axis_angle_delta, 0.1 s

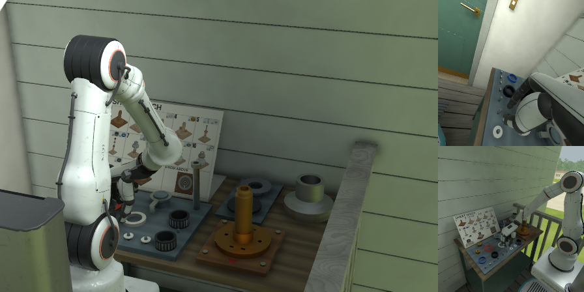R 449 143 85, -7 10 -99, 36 93 7, 4, tips 22 48 177, 22 85 179, 9 62 106, -14 57 94, -30 56 85. Base. Camera -803 -580 952, 86 29 -42, 32 -95 1

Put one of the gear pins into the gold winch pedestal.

position: -0.1 0.1 -0.3; thumb: 0.0 -0.1 -0.1; index: 0.0 0.0 0.0; middle: 0.0 0.0 -0.1; ring: 0.0 0.0 0.0; little: 0.0 0.0 0.0
base: 0.0 0.0 0.0
